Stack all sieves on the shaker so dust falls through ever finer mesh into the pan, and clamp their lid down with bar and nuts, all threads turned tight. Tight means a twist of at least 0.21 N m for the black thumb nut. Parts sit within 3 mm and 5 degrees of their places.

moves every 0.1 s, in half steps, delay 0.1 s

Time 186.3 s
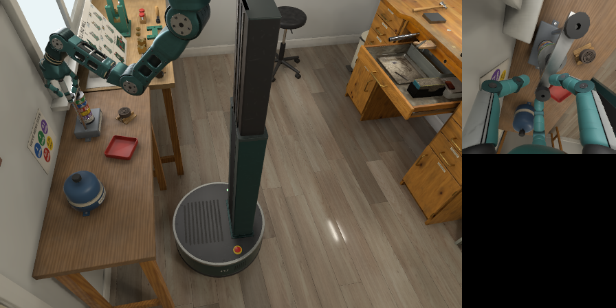C551 R343706489500600500600500503042t500472652i524514652m473516653e418677476

R522498471m501500500
R537498476
R541500482
R538500494i492496498m499501500
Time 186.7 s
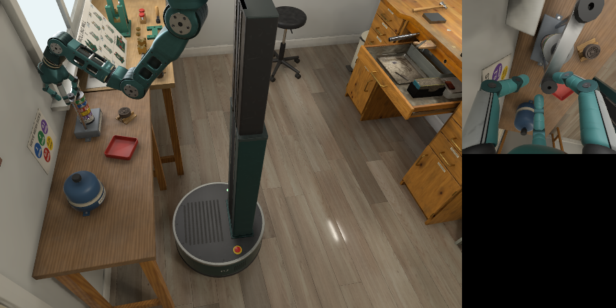C551 R347706483500600500600500503044t500471652i530517654m477514652e422681473

R529500514i493496498
R520502533i498499500
R506502540i501500500
R496502544t500504499
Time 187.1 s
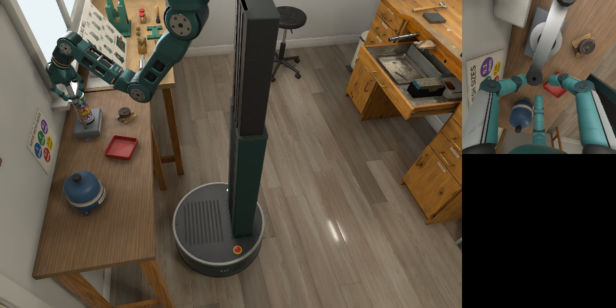C551 R351706486499600500600501504042t500467653i523513652m476514652e425682475

R486502539t500507498
R475500525t500508498
R468498506t500502499
R463498488t500500501
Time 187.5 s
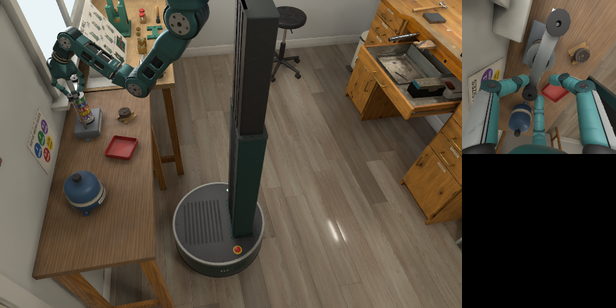C551 R349707493500600500600500503039t500473652i524514652m475514652e422680477

R463498476t500498501
R470502468m508496498
R488502467m508495498
R508500468m503498499
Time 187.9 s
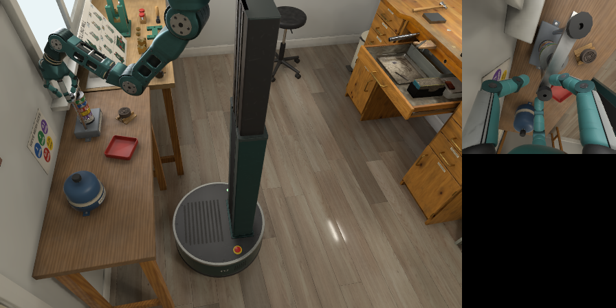C551 R342707487500600500600500503040t500472653i524514652m475515652e418677475

R525498473
R539500476m499501501
R541500486i493496499
R536500500i492495499
